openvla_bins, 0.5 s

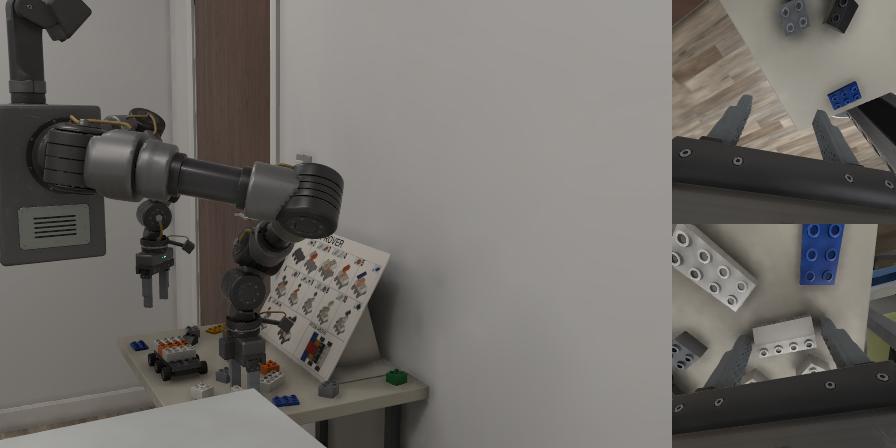R -179 328 1401, -1 99 16, 48 15 -86, 80. L -446 185 1785, -2 99 16, -23 15 -96, 71. Base. Camera 571, 1 -99 -16

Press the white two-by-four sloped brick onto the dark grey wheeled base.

128 128 128 128 129 128 120 128 128 128 128 128 128 164 128 128 128
